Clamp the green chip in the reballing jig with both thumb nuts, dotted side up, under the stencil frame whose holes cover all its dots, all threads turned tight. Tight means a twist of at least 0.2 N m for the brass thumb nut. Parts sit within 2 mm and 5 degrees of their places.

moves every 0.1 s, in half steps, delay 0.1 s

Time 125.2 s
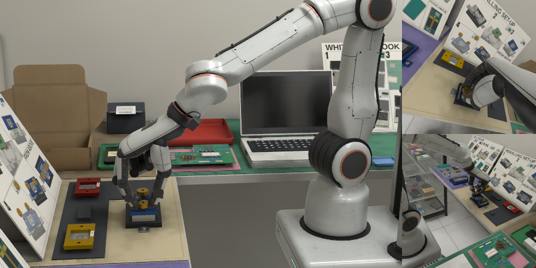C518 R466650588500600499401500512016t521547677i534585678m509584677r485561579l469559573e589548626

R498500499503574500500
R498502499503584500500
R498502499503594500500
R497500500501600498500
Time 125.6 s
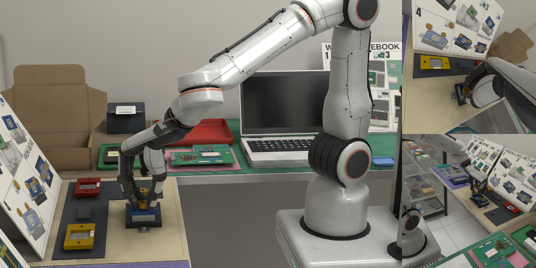C518 R466650588500600499423501564016t521547677i534585678m509584677r485561579l469559573e579548623

R497500500501604498500
R497502500501606498500
R497502500502608497500
R499502502501608496500
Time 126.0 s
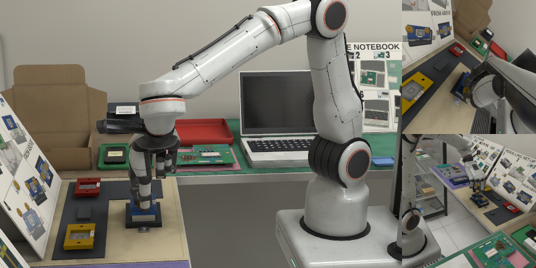C518 R465650588499600499492501600016t521547677i534585678m509584677r485561579l469559573e559551610

R498502503500608497500
R499502504500608497500
R500502503500608497500
R500502503500608497500m499496499
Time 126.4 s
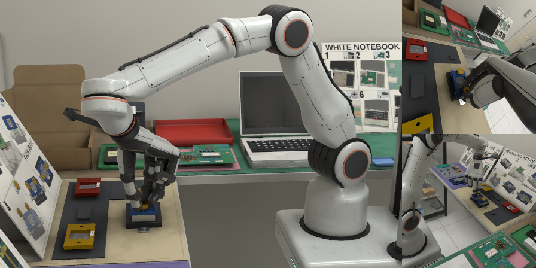C518 R465650588499600500567500574016t521547677i534585678m509584677r485561579l469559573e540559603

R500500503498606499500
R502500504498604499500t503512497m500497499
R502500504498600499500t501505499i499497499m500499499
R502500504497596500500t500499500i500501500m501500500
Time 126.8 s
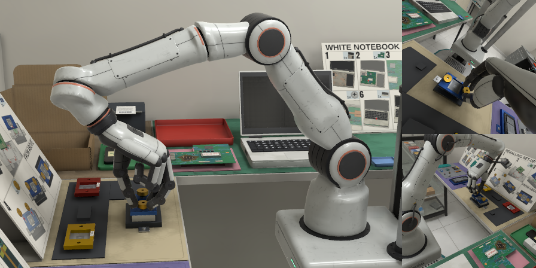C518 R465650588500600502600500504016t521547677i534585678m508584677r485561579l469559573e530564607

R503500502496576502500t500499500m500501500
R503498502496540502500t500498500i500502500m500502500
Rt501498500i500502500m500502500
R502498501t501497500i500504500m500504500
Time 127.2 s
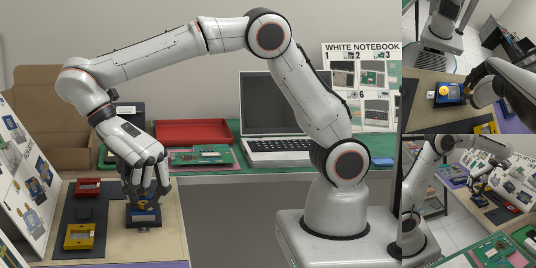C518 R465650588500600501592500461021t520544677i534587678m509586677r485561579l469559573e531562614

R502498501497500500500t501496500i500505500m500505500r500498506l501497504
R502498501498496499500t500498500i500503500r500498505l500498504
R502498501500464500500r500497509l501498507
R502496501500428500500
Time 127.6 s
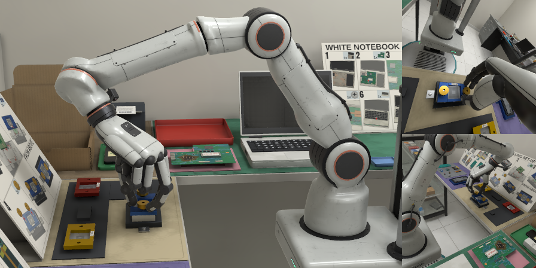C518 R465650588501600500594499465029t521541677i534591678m509591677r486559584l469557577e531562614

R503498500502408501500r500500505l501500502
R501500498502400501500r500500503l500500502
R501498498503396500500r500500503l500500502
R502498501504394501500r500500503l500500502
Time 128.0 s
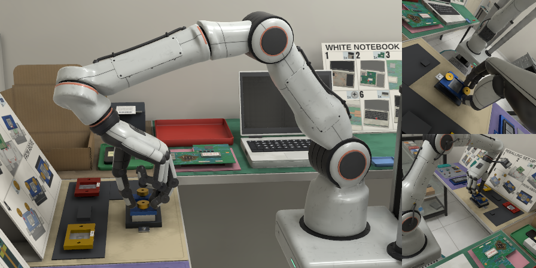C518 R465650588499600498594501534029t521541677i534591678m509591677r486557591l469556581e531563607

R503500500504392501500r500500502l501500502
R503498500504392501500
R502496501503392500500
R502496501502392501500l501499501
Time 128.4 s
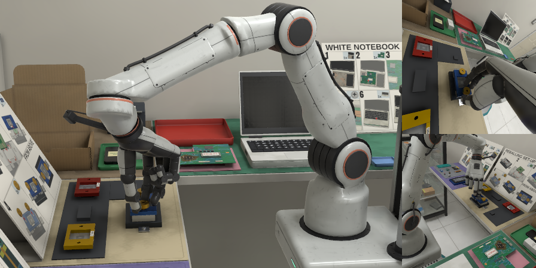C518 R465650588500600499541501591029t521541677i534591678m509591677r486557594l470556584e542558603

R502496501502392501500
R502496501500392503500
R502496501500392503500
R503496500499394504500
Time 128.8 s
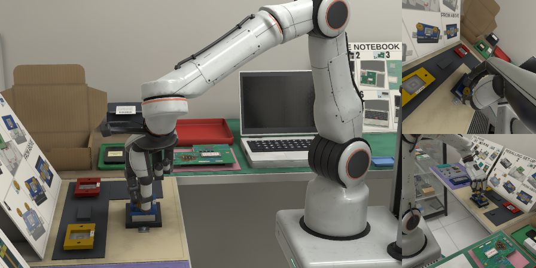C518 R465650588502600500461501592029t521541677i534591678m509591677r486557594l470555584e561550611

R503496500499398504500
R504496501499406504500
R504498501498412503500
R502498501498428503500
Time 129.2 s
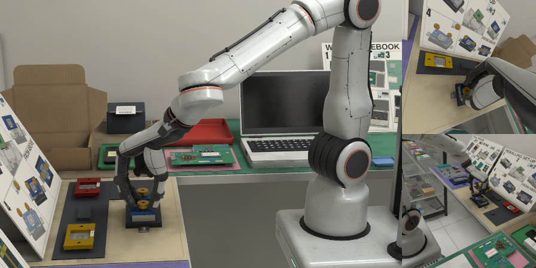C518 R465650588501600501409501541029t521541677i534591678m509591677r486557594l470555584e580548623

R502496501498440503500
R502496501498450503500
R500498503498456503500
R499496502497460500500
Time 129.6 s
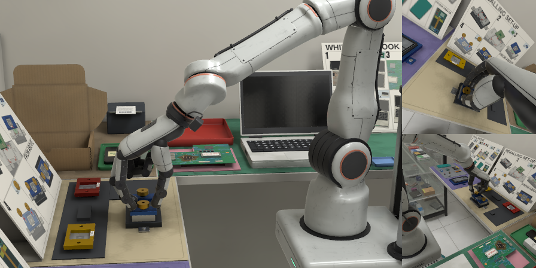C518 R466650588501600501400501498029t521541677i534591678m509591677r486557594l470555584e588548626

R499498502497464500500
R499498502499464502500
R500500503499466502500
R502498501497464500500
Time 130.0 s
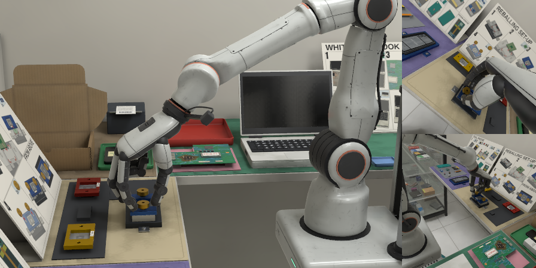C518 R465650588500600501405501470029t521541677i534591678m509591677r486557594l470555584e589548625

R500498500497464500500
R499498502497462500500
R499498502498458499500
R500500500498454499500
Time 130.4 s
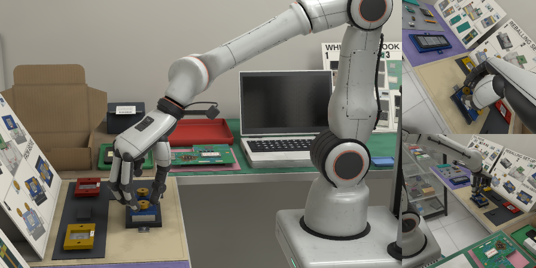C518 R466650588500600501417500444029t521541677i534591678m509591677r486557594l470555584e586548624

R500498500497448500500
R500500500498442499500
R499500502498434499500
R499500502500426497500
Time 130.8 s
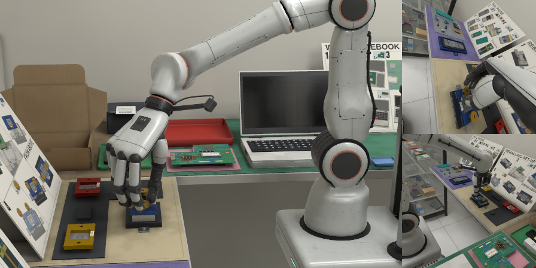C518 R465650588499600501446500416029t521541677i534591678m509591677r486557594l470555584e577548622

R499500502500418497500t500505500i500497500m500498501
R499502502498408496500t500507500i500494500m500496501
R502502501498402496500t500507499i500494500m500495500
R500502500501398496500t500501500i500494500m500494500
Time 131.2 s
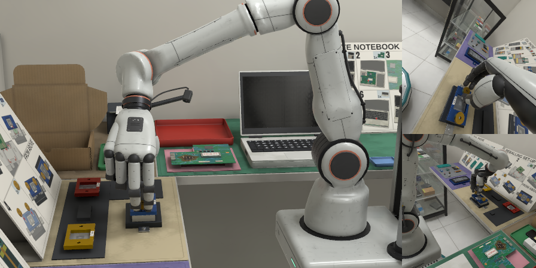C518 R465650588498600500509500400022t522545677i534587678m509588678r486557594l470555584e558550622

R498502499501402496500t499501499i500494500m500494500
R498502499502434494500t500504499i499498499m500500499
R500502500502474494500t500509498i499497499m500500499r500500498l500500499
R502502501502496497500t501514496i499495497m500498498r500500496l500500496
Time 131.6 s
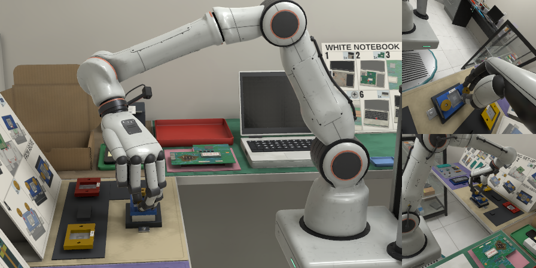C518 R465650588499600499563500422018t522545677i534585679m509585678r486557594l470555584e540556619

R502500501t501515496i499493498m500496498r500500496l501501496
R503500500501504498500r500500496l501501496
R503500500500534500500r500500496l501501496
R504500501500574500500r500501496
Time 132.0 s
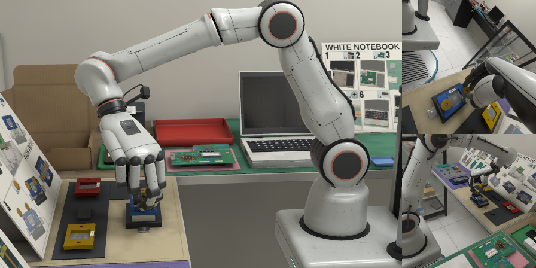C518 R465650588500600500560500420016t522547677i534584678m509584677r486557589l470556579e539557619

R504498501500598500500r500501496l500501497
R503498500499604502500r500501496l500501497
R503498500498600503500
R503498500498590506500t503513496r500501496l500501497
